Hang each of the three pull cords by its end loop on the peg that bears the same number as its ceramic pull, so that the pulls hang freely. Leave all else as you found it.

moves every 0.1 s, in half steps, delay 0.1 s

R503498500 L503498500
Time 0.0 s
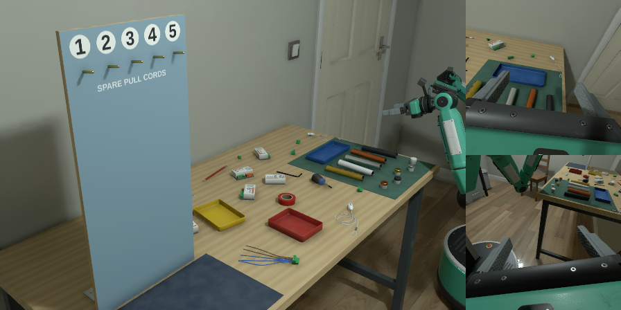C524 R750675810459529414410471533110e850710850 L654653708425535556561504579110e722714639

B500502500
B499508501
B497517501
B495525502
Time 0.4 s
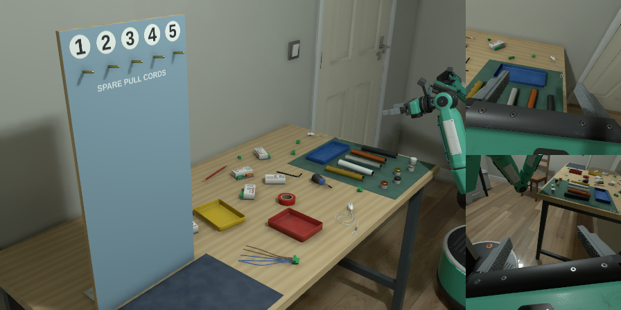C524 R748675808459529413410471533110e848710847 L653653706425535556561504579110e720714636

B494533502
B493540503
B492547503
B491553504
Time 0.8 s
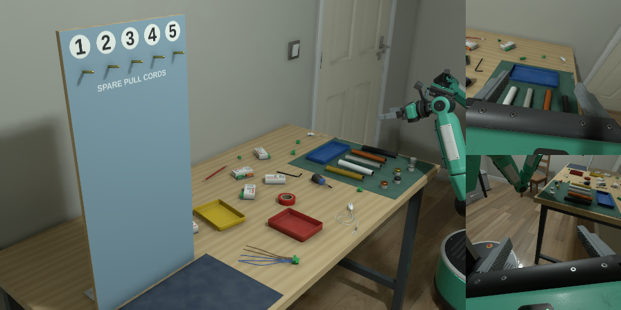C524 R738675793460529413410471532110e838710833 L643653690424535555560504580110e712714622

B490559504
B489564504
B488567505
B488569505
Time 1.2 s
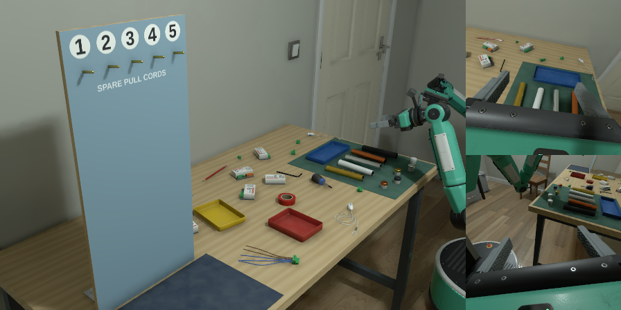C524 R722675770461529413409471531110e821710811 L628653665424535554559504580110e698714598

B488571505
B488572505
B488571505
B488569505
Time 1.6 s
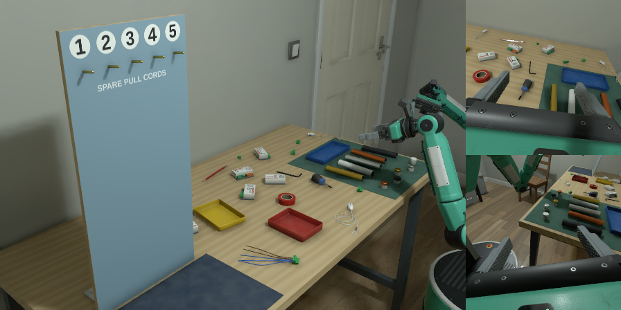C524 R704675743462529412409471529110e802710786 L612654637423535553558504581110e682714571

B488567505
B489564505
B490559504
B491554503
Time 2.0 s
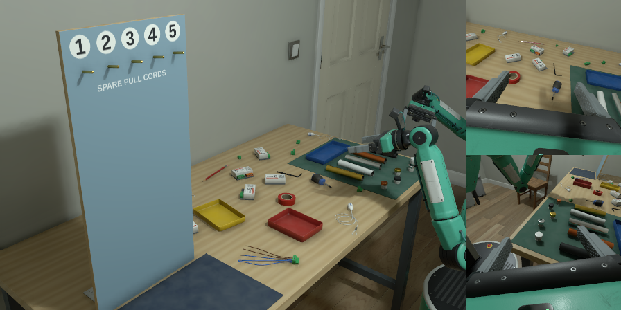C524 R688675718464529412409471528110e786710763 L597654611422535552557504582110e669714546

B491548503
B492541503
B494533503
B496525502
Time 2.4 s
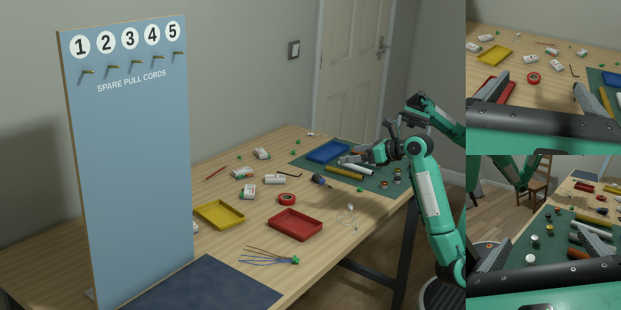C524 R678675702464529411408471527110e775710747 L588654594422535552556504583110e660714529

B497517501
B499509500
hold
hold
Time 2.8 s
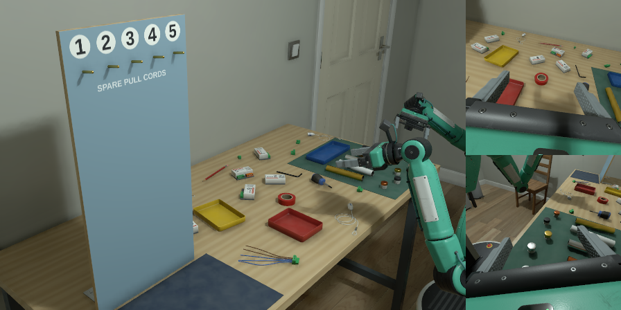C524 R675675698465529411408471527110e772710743 L586653590422535552556504583110e657714525

hold
hold
hold
hold
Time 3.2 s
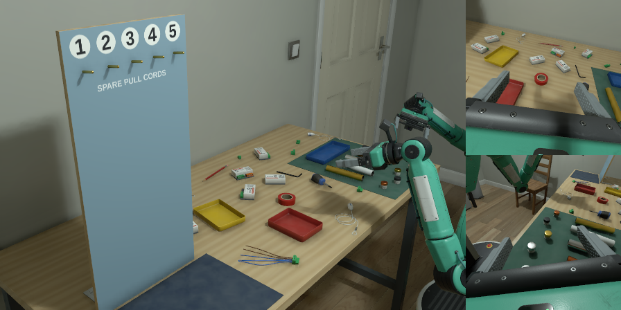C524 R675675698465529411408471527110e772710743 L586653590422535552556504583110e658714525

R502498501500500500460 L503496500500500500460
R496498502507496498460 L499492492496500495460
R489498504514492495460 L496486482492498487460
R478496509522488494460 L492480474489494477460
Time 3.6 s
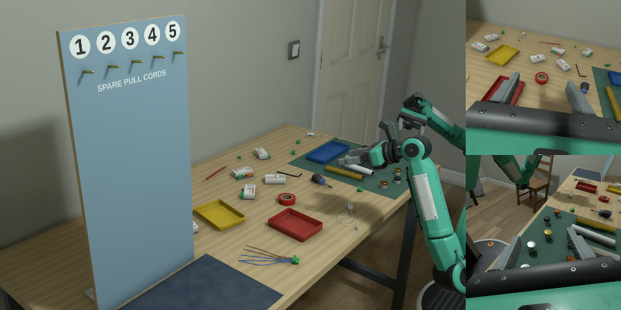C524 R674675698468534412407471523062e769708745 L585652588423540550556504583064e654710523

R473498513529486491460 L491474471486490472460
R467496518533484489500 L491472471485484469480
R465496521534482491500 L494474478487480470500e448390449
R462496524535482493500 L497480488487476473500e462384444
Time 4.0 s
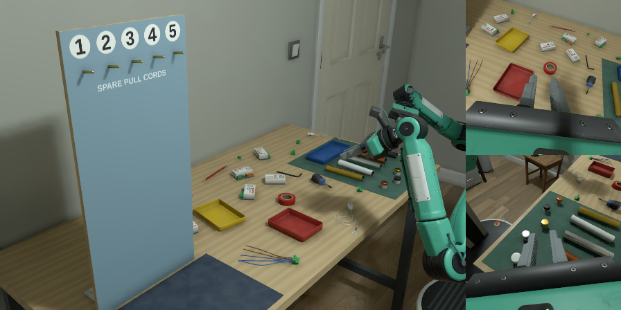C524 R666675702481555419403475506022e755696751 L583647583429560538547500588022e642691514

R460496527534484495500e436424522 L499484494489474477500e467388458
R456498532534484495500e446404532 L503488500493472480500
R454498538535484496500e451390533 L505492504494468481500
R451500543537486497500e452392524 L505498506498466483500
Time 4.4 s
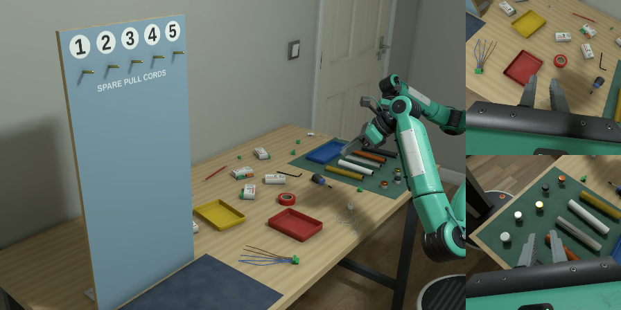C524 R657674708493574433403480488022e742677757 L582645583434573519528500596022e635669507

R447500548536486499500e452392514 L507504508498466486500
R448504553536486499500e453404503 L511508508498466489500
R447504558536486502500e450412493 L513512510498464489500
R448508561535484503500e455426487 L514516511500464490500
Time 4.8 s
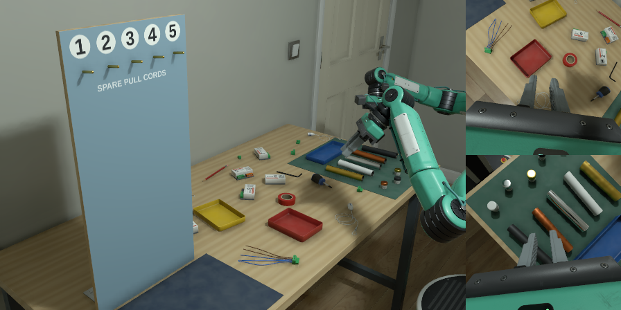C524 R645675719500589454405486473022e732656758 L584647584438579501502500600022e632651505

R450510565535484503500e459440482 L516520509502464491500
R455514564535484506500 L518522509502464494500
R461518563536484509500 L518526509502464494500
R465520564534484511500 L520528507502464494500
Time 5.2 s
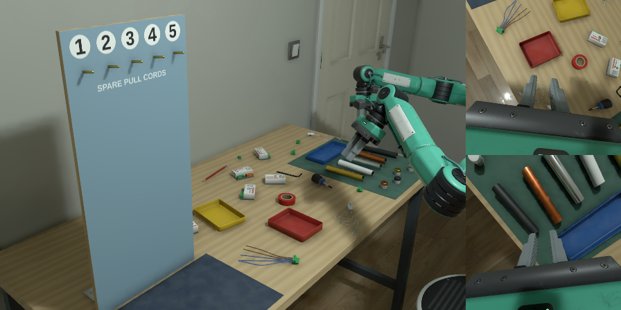C524 R635678733501598478409492459022e725646755 L586653586445582485475500597022e631632506

R465520564533482512500 L521530508502464494500e495410524
R469520562532482514500 L521534508504464495500e494418528
R472522559531482515500 L522534507504462495500e490432530
R474524558531482515500 L524538505504462495500
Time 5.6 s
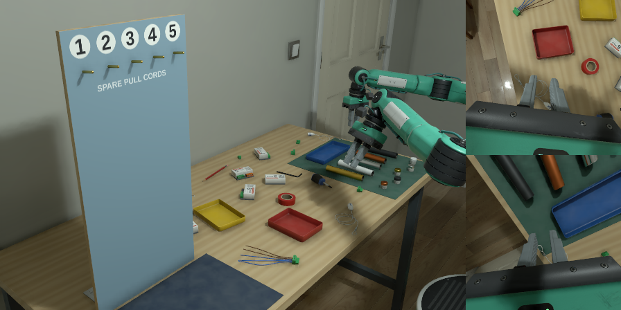C524 R627683747493600501416495446022e723643754 L590660588453584473449500586022e630616511

R474524558530480517500 L524540505502464497500
R477526558529480519500 L524542505502464497500
R480528557527480520500 L525542506502462497500
R481530556527480520500 L525546506502462497500
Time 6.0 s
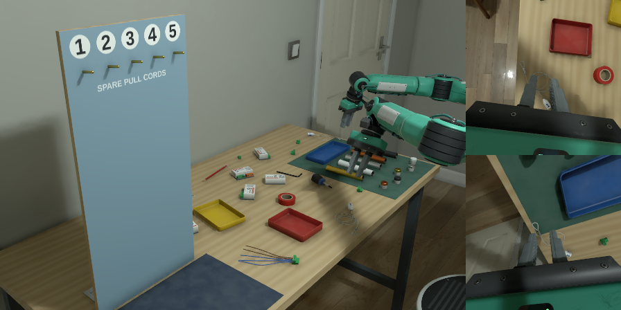C524 R622688759480596520425498433022e726644756 L595669589464585462428500569022e626607519

R482534551525480521500 L525548506503464500500
R487536540518486516500 L525554506503464500500
R493532527512490511500 L525556506503464500500
R498518513507494508500 L522552504501472498500
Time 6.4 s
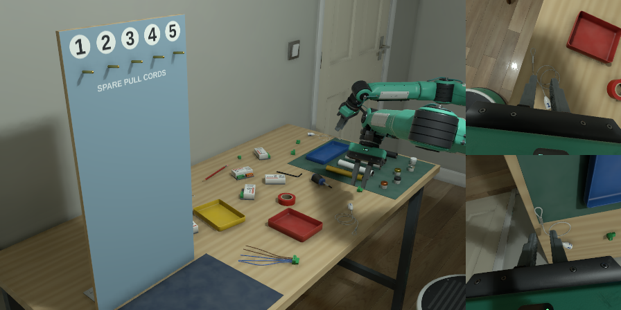C524 R618696768466589530433500425022e730648758 L600681590476586455412500547022e622604527

R502506504 L516542502501482498500
L510522500501490498500
hold
L502498501
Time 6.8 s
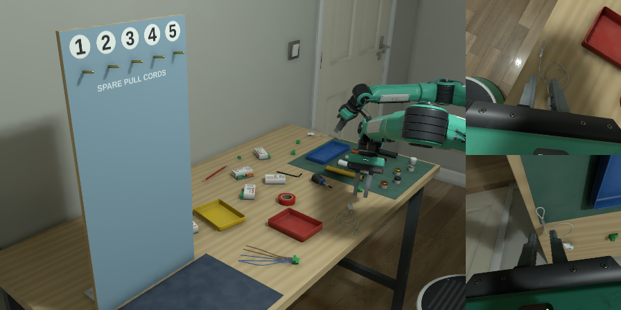C524 R618697769465588531434500425022e731649758 L602687591481586454408500539022e620604530

L502498501
hold
hold
L504496498
R503496500 L506494499
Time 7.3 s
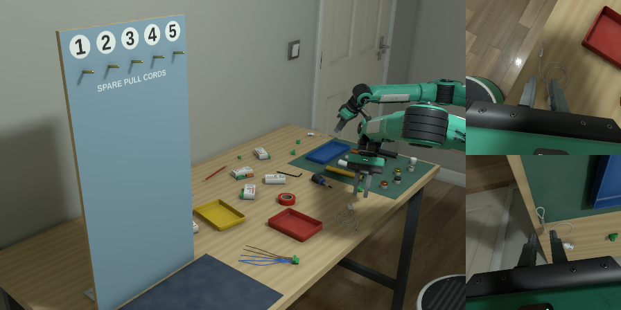C524 R618697769465588531434500425022e731649758 L601687591481587454408500539022e620604530

hold
hold
hold
R500516503502500497500
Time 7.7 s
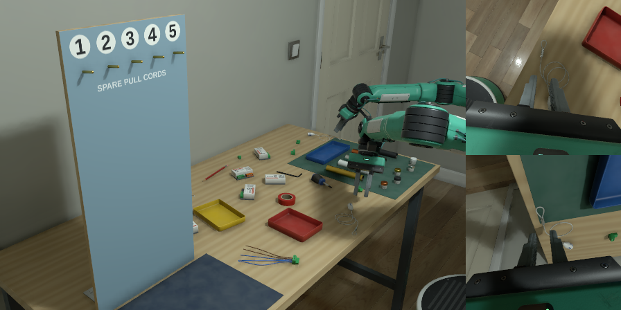C524 R618696769465588531434500425022e731649758 L602687591481587454408500539022e620604530

R496532505505500496500
R495538504505502496500
R498530503
R502522501
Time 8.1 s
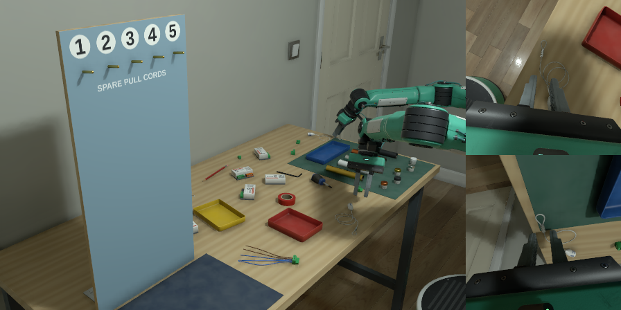C524 R617704769467588534433504425022e729651756 L602687591481587454408500539022e620604530

R503514500
R503506500
hold
hold
R503506500500498497485
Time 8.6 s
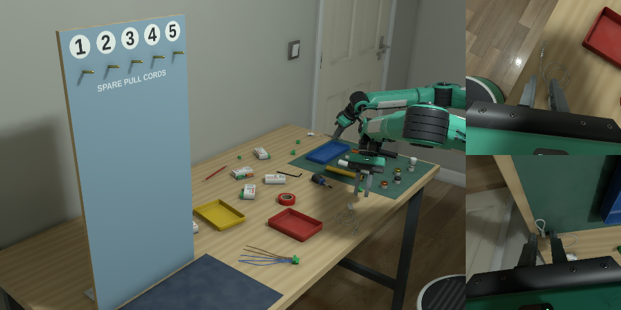C524 R617705769467588534433504426022e729652756 L602687591481587454408500539022e620604530

hold
hold
R506506505500502500500
R504494505499504502500
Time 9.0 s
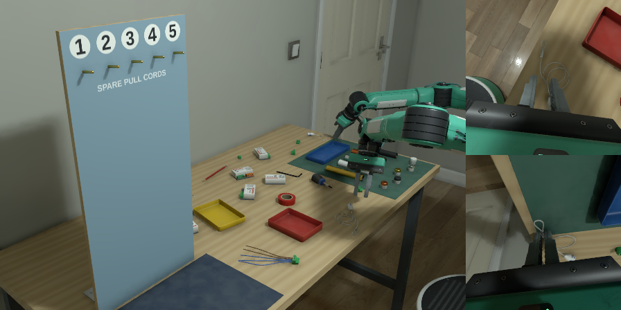C524 R617705769467588534434504425006e728652756 L602687590481587454408500539022e620604530

R497472508494504501497
R483442510488510506500
R468416509480518510500
R462408511476524512507
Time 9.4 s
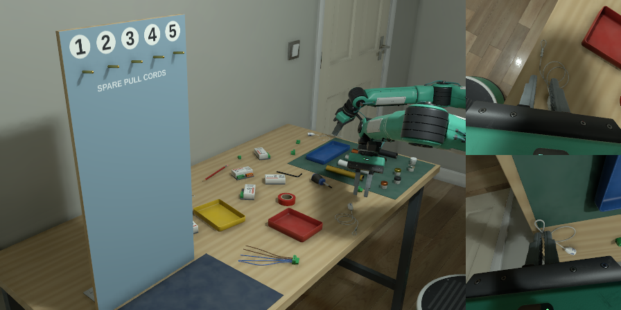C524 R614697771466589530430497429005e725648755 L602687591481586454408500539022e620604530

R459410512475524514500
R460416513475526517500
R463420513474526518500
R464420511475526517500
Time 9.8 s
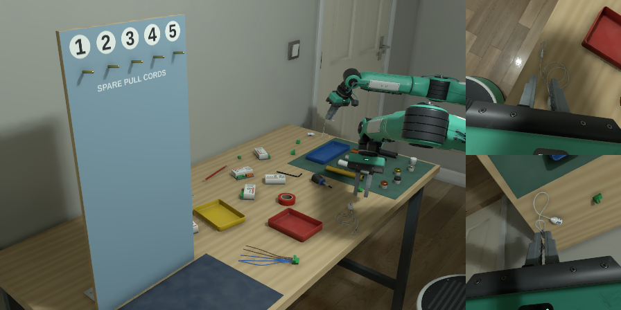C524 R605679773462590519419477446006e718641749 L602687591481587454408500539022e620604530

R466420509477526518500
R467420508479526519500
R470422507479528519500
R472422504480528520500
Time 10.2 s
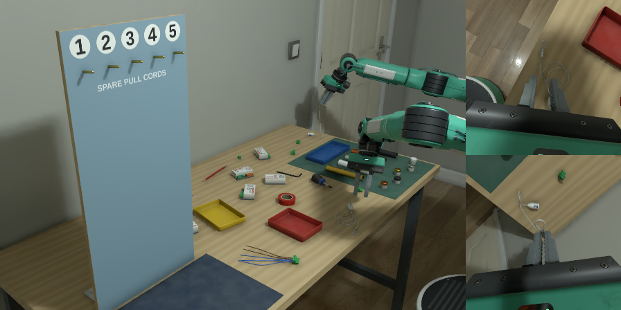C524 R597663775453588511415459467006e710632742 L602687591481587454408500539022e620604530

R473420503482528521500
R479420502482528521500
R482422501482528521500
R485422496483528520500
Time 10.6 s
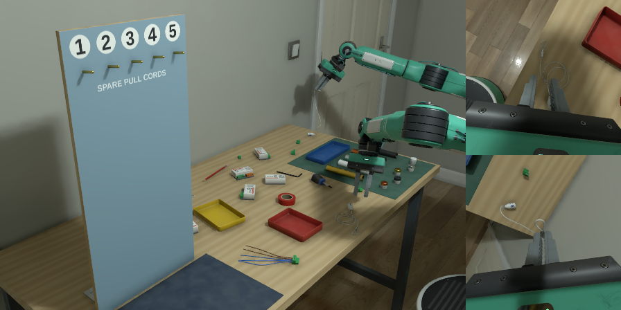C524 R591646776443582510418444492006e707624737 L602687591481587454408500539022e620604530

R489422494485530521500
R496420489486532519500
R502422487486532519500
R509422482486532519500
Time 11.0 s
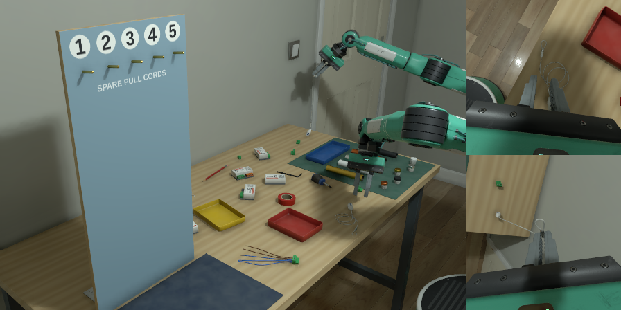C524 R589630774435574514428433517006e709619738 L602687591481587454408500539022e620604530

R515428476485532516500
R526430472485532516500e522488521
R535432463484532515500
R544440461482532511500
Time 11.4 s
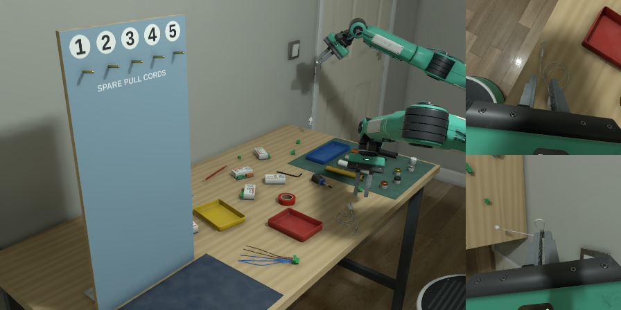C524 R592615769430568523443428540006e716616743 L602687591481587454408500539022e620604530

R551444455480532510500
R557450450479532512500
R562458446477530511500
R568466446474528511500
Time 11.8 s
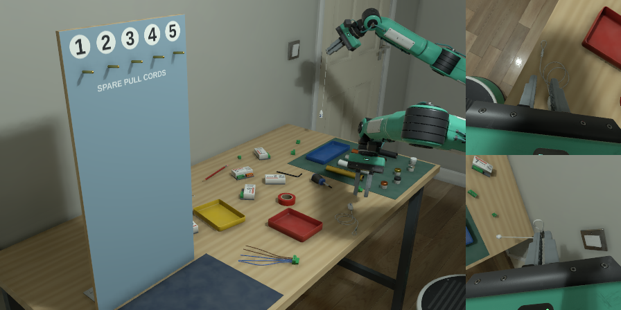C524 R602603759431566530462431562006e724612749 L602687591481587454408500539022e620604530

R569470444474528511500
R572476444473526513500
R574478440473526513500
R576484442472524514500
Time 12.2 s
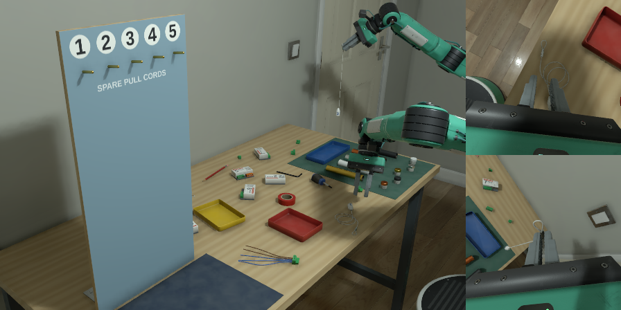C524 R617598747431565531482442579006e732611754 L602687591481587454408500539022e620604530

R574486440472524514500
R574490443472524517500
R574492443474524518500
R574494443474522518500e522516517
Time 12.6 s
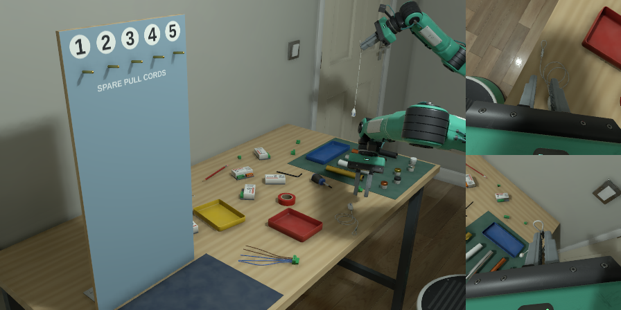C524 R632595734428562532504458591006e739612758 L602687591481587454408500539022e620604530

R573496445475522521500e518516513
R573498445476522522500
R575498446476522522500
R575498446478522523500
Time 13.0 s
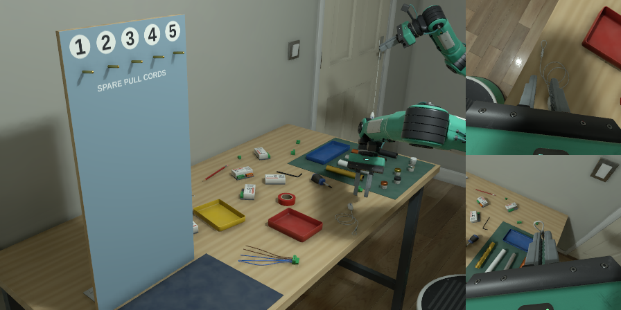C524 R648594723424556533524477594006e744614761 L602687591481587454408500539022e620604530

R572500446479522525500
R565500453482520521500e520480503
R551500465485516516500e532464501
R534500478490510510500e527468500
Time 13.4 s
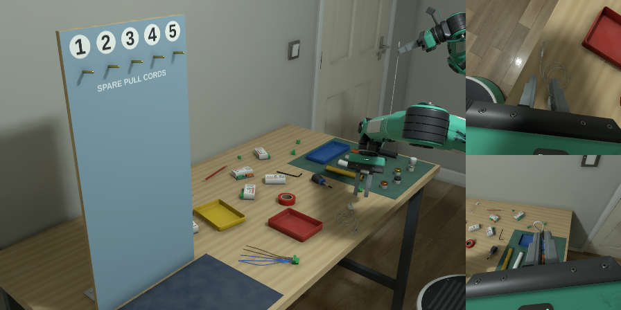C524 R661594712420547538541495591006e748610762 L602687591481587454408500539022e620604530

R516500492 Le497508498
R506500499
hold
R503498500
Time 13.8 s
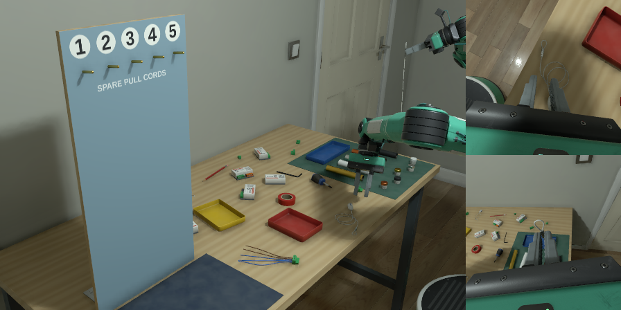C524 R664595710420546539543500590006e750609762 L602687591481587454408500539022e619605530

hold
hold
hold
hold
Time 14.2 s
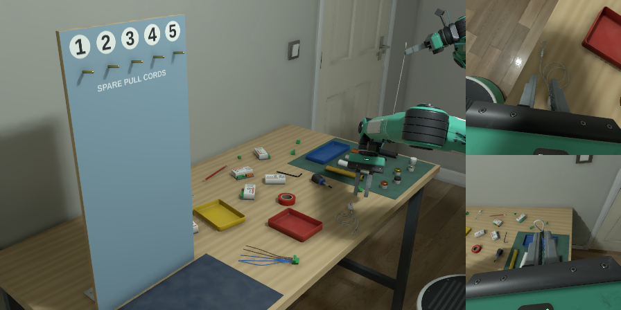C524 R664595710420546539543499590006e750609762 L602687591481587454408500539022e619605530

hold
hold
hold
hold
